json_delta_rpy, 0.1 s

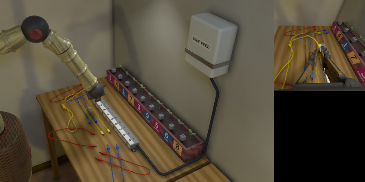R 592 212 142, 12 76 -64, 98 1 20, 12. Base. Camera 344 -1210 1141, 28 78 -56, 95 -31 3

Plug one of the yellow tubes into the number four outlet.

{"arm": {"position": {"x": 2.2, "y": -13.7, "z": -0.1}, "rotation": {"roll": 5.6, "pitch": 0.2, "yaw": -6.3}, "grip": 0.00}}
